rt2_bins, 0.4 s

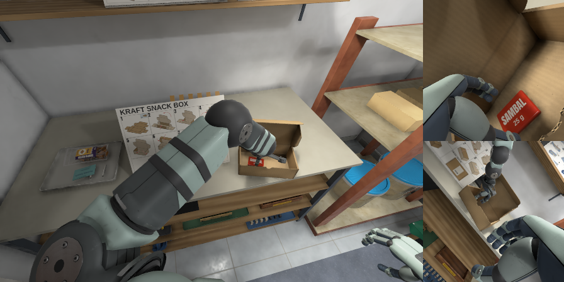R 403 -219 201, 17 19 -97, 64 72 26, 37, tips 13 14 104, 18 64 105, 4 64 105, -10 64 102. L 640 142 53, 1 0 -100, -94 -33 -1, 61, tips 12 -3 104, 20 -76 106, 5 -76 105, -8 -34 55. Base. Head 33 47. Camera 122 42 681, 57 37 -73, 54 -84 0

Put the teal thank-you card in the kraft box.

0 128 128 128 128 128 128 137 128 128 128 128 128 128 128 128 128 128 128 128 91 116 168 128 128 128 63 128 128 128 128 128 128 128 128 128 128 128 128 128 128 128 128 128
